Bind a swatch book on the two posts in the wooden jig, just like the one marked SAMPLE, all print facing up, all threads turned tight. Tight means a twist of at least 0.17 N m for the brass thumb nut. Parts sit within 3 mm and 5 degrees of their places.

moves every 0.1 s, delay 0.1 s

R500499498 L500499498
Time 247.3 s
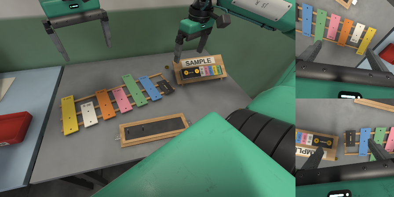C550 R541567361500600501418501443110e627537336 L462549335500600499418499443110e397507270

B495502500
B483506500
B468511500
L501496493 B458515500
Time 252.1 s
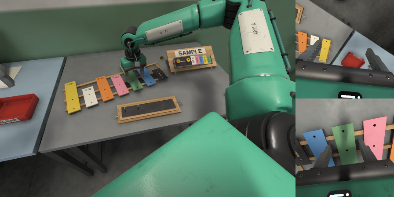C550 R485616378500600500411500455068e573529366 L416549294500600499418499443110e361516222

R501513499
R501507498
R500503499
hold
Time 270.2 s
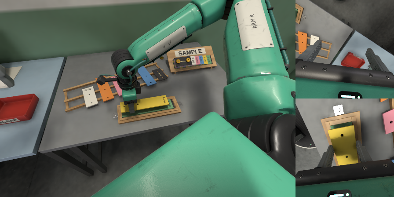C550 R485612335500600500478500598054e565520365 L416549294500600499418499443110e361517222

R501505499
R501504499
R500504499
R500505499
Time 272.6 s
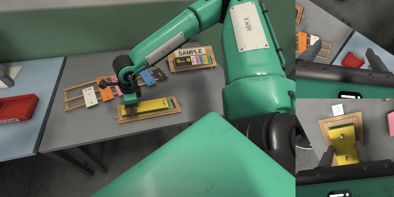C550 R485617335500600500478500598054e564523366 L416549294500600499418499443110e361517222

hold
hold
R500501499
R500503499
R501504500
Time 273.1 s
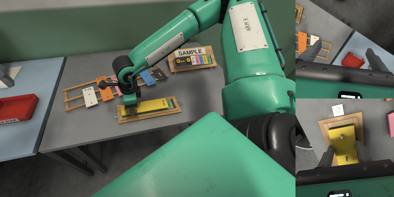C550 R485618335500600500478500598054e563523366 L416549294500600499418499443110e361517222

R501504500
R501503499
R500502499
R500501499
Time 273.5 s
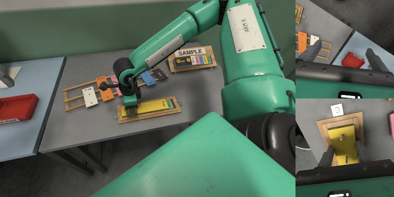C550 R485619335500600500478500598054e563524366 L416549294500600499418499443110e361517222

hold
hold
R500499499
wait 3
R501500499500500500510
hold
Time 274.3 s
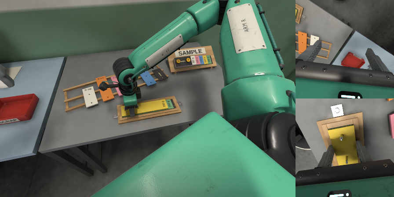C550 R485619335500600500478500598054e563524366 L416549294500600499418499443110e361517222

hold
hold
R500497499
R500493499
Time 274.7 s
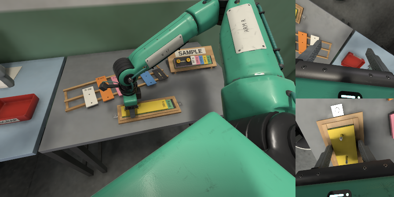C550 R485619335500600500478500598064e563524366 L416549294500600499418499443110e361517222

R501486499
R501476499
R501473501500497501503
R502484505500491500500
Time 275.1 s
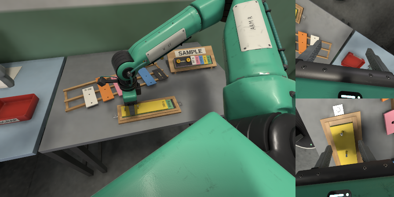C550 R485610335500600500476500597067e567521365 L416549294500600499418500443110e361517222

R505495511500484500500e507500498
R507500518500477500500
R509500524501473500500
R512499529501472500500
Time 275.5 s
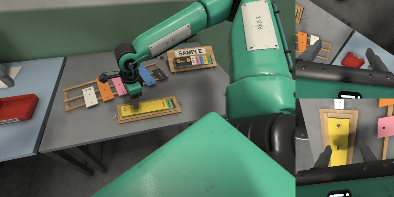C550 R488609343500600500447500585067e573522364 L416549294500600499418500443110e361517222

R513499531500471500500
R513500532500471500500
R512500532500471500500e515508498
R512499532501471500500e513504497
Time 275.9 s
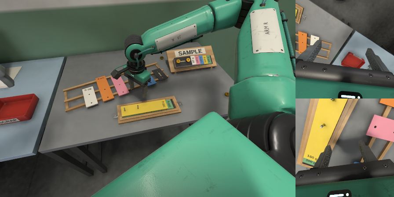C550 R493609357500600500416500554067e582527363 L416549294500600499418499443110e361517222

R512499532501471500500
R512499532501471500500
R512499532500471500500
R513500532500471500500
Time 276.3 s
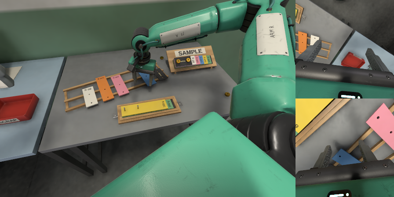C550 R497609372500600500401500512067e587530362 L416548294500600499418499443110e361517222

R512500530501471500500e505504499
R510499527501471500500
R509498524501473500500
R507499518500477500500
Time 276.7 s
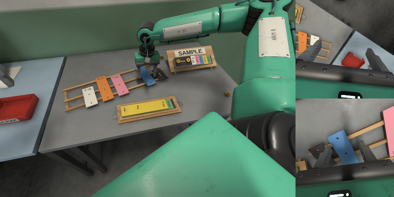C550 R502609385500600500405500469067e590532361 L416549294500600499418499443110e361517222

R505499511500483500500
R502499504501492500500
R500499500501498499500
hold
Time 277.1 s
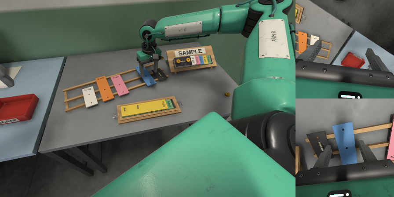C550 R503609388500600500411500455067e590533362 L416548294500600499418499443110e361517222

R500499499500500500500
R500499499
R500502499
R500511499
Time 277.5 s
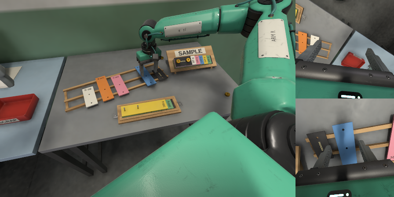C550 R503610388500600500411500455067e590533362 L416548294500600499418499443110e361517222

R500520499
R500522499e493505504
R500518499
R500512499
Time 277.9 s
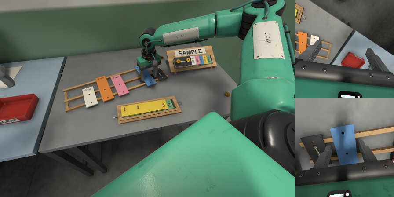C550 R503619388500600500411500455067e589536363 L416549294500600499418499443110e361517222

R500507498
hold
R500499499
R500499499500500500460
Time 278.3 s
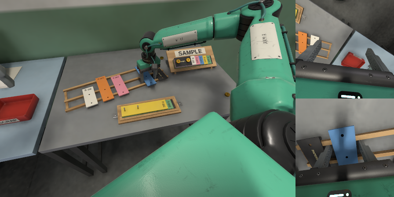C550 R503621388500600500411500455067e588537363 L416549294500600499418499443110e361517222

R500499499500500500460
R500499499501500500490
R501499499501500500490
R501499499500500500490
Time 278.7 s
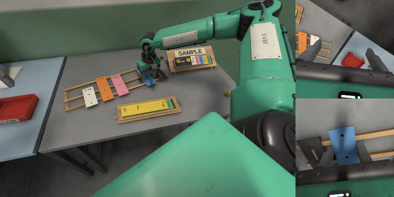C550 R503621388500600500411500455054e588537363 L416549294500600499418499443110e361517222

R500499499
hold
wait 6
R499499498
hold
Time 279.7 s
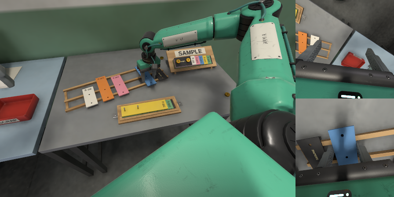C550 R503621388500600500411500455054e588537363 L416549294500600499418499443110e361517222

hold
hold
R500494499
R500488499500501500500
R499476494500507500500
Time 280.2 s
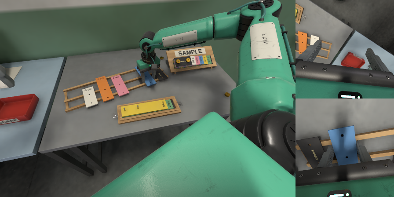C550 R502619387500600500411500455054e589536363 L416549294500600499418499443110e361517222

R497468488500515500500
R493473482500522500500e497486498
R490483476500526500500
R489490470500528500500
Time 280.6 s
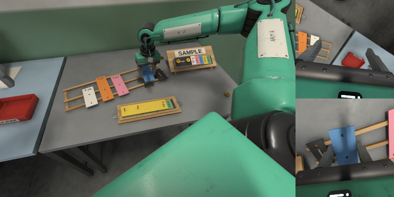C550 R500609382500600500402500480054e589531362 L416549294500600499418499443110e361517222

R489494467500529500500
R489496466500529500500e489492502
R488498466499529500500e487492503
R488498466499529501500e486491502
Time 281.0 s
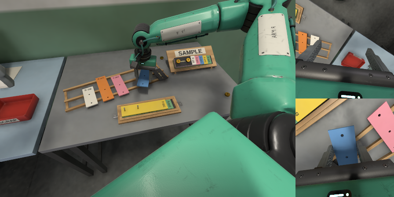C550 R496607368500600501403500523054e585527362 L416549294500600499418499443110e361517222

R488499466500528500500
R488499466500528500500
R488499466500529500500
R488499466500529500500
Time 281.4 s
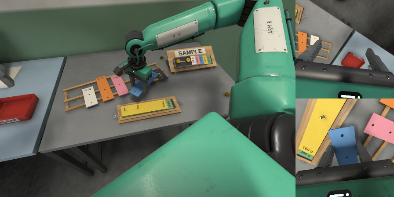C550 R491607353500600500422500562054e578524363 L416549294500600499418499443110e361517222

R488499467500529500500e479490503
R490500470500529501500e478490501
R491502473500528500500e480491502
R493505479499524500500e482496502
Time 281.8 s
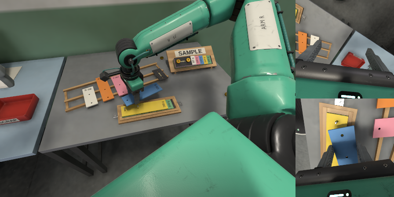C550 R487607339500600501456499590054e569519364 L416549294500600499418499443110e361517222

R496507486499518500500
R499508493500510500500
R500506497
R500503499
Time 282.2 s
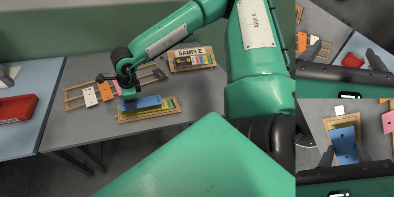C550 R485610334500600500478500597054e565519364 L416549294500600499418499443110e361517222

hold
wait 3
R501500500
R501502500
R501504499
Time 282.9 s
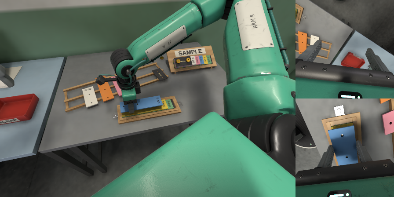C550 R485611335500600500477500597054e565520365 L416549294500600499418499443110e361517222

R501505499
R501505499
R500504499
R500504499
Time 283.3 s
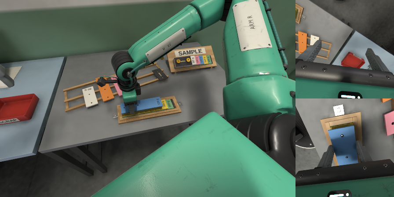C550 R485614335500600500477500597054e564521365 L416549294500600499418499443110e361517222

R501505499
R501505499
R501505499
R501505500
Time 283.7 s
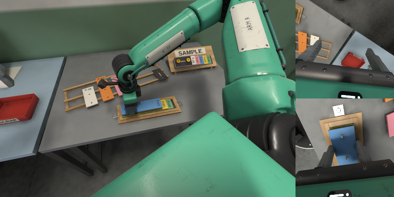C550 R485616334500600500477500597054e564523366 L416549294500600499418499443110e361517222

R500504500
R500502499
R500501499
hold
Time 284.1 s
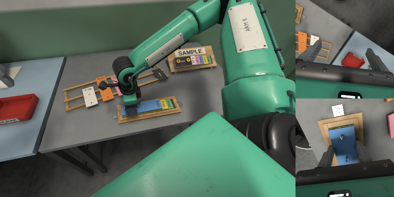C550 R485618335500600500477500597054e563523366 L416549294500600499418499443110e361517222

hold
R500499499
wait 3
R501500499500500500510
hold
hold
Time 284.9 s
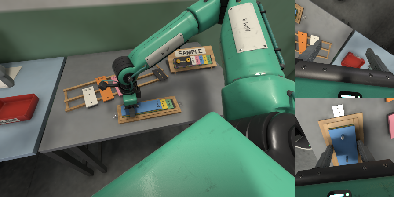C550 R485618335500600500477500597064e563523366 L416549294500600499418499443110e361517222

R500499500
R500497500
R501493499
R501486499
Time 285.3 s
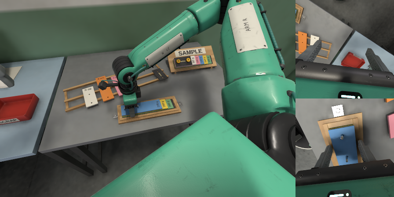C550 R485617335500600500477500597064e564523366 L416549294500600499418499443110e361517222

R501478499
R500478500500498500503
R498487503500491500500
R496496508500483500500
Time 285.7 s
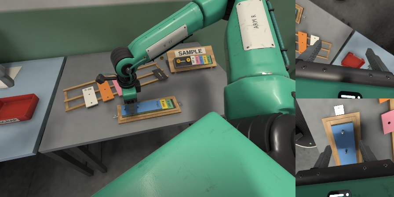C550 R485609335500600500471500596067e566520365 L416548294500600499418499443110e361517222

R494500513500476500500e499503502
R493500516500473500500e497503502
R491500519500472500500e497506503
R490499521500471501500e496506502
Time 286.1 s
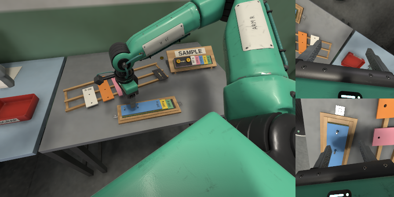C550 R481609342500600500437500578067e566522365 L416549294500600499418499443110e361517222

R490500521500471501500
R490500521501471500500
R490499521501471500500
R490499521500471500500
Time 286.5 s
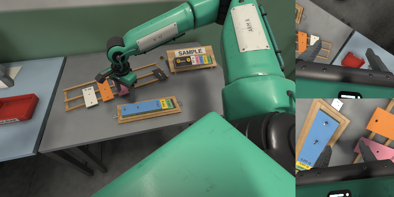C550 R476609352500600500410500543067e564525366 L416548294500600499418499443110e361516222

R491500521500472500500
R491500521501472500500e491504502
R490499521501471501500
R490498521500471501500
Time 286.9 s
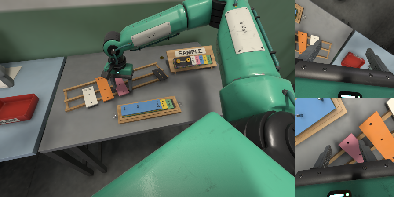C550 R471609362500600500400500500067e561527367 L416548294500600499418499443110e361516222

R492499519500471500500
R493500515501473500500
R495499511501478500500
R497499507500484500500
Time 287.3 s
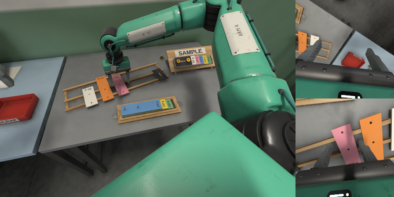C550 R468609369500600500408500461067e559530368 L416548294500600499418499443110e361516222

R499499503500492500500
Re497498500
hold
hold
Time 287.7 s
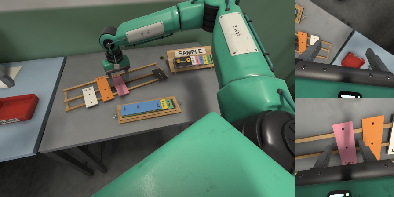C550 R468609370500600500411500455067e558530368 L416549294500600499418499443110e361517222

R501510498
R501521497
R501523498
R500519499
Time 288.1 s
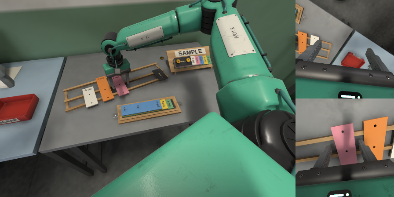C550 R468616369500600500411500455067e557534369 L416549294500600499418499443110e361517222

R500513499
R501508499
R501503499
hold
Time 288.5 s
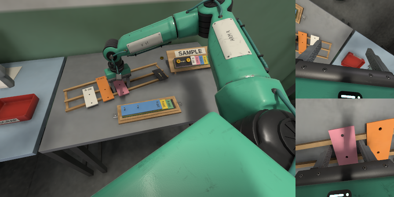C550 R468621369500600500411500455067e556536369 L416549294500600499418499443110e361517222

R500499499501500501460
R500499499500500501460
R500500499500500500460
R501500499500500500490
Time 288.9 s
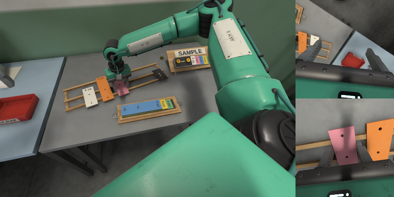C550 R467621369500600500411500455054e556536369 L416549294500600499418499443110e361517222

R501500499500500500490
R501500499500500500490
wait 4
R500495499
R501489499500501500500
R502476496500507500500e502486497
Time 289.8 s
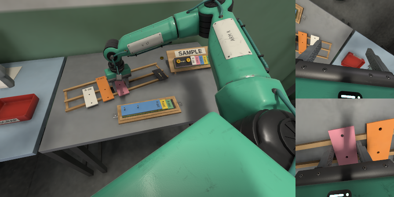C550 R468620369500600500411500455054e557535369 L416549294500600499418499443110e361517222

R503467492500515500500
R505472488500522500500
R508483484500526500500
R509491480499528500500
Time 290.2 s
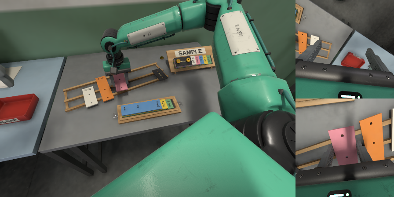C550 R469608365499600501402500480054e561528368 L416548294500600499418500443110e361516222

R510495478499529500500e505491497
R511497477500529500500
R511497477500528500500
R511498477499528500500
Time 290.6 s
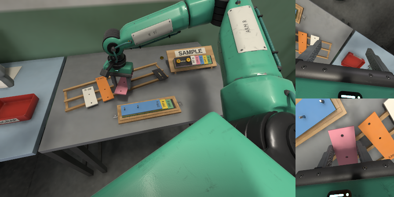C550 R474606356499600501403499523054e564524366 L416548294500600499418500443110e361516222

R510499478499529499500e502493498
R510499478500529499500e501493498
R510499477500529500500e502492497
R511499477500529500500
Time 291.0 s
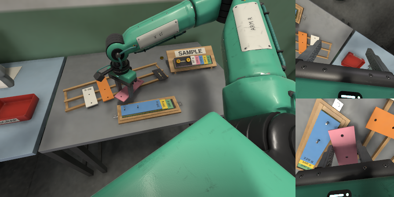C550 R479606347500600500422500563054e566521365 L416549294500600499418499443110e361517222

R511500477500529500500
R510501479500528500500
R508502482499528500500
R506505487499524500500
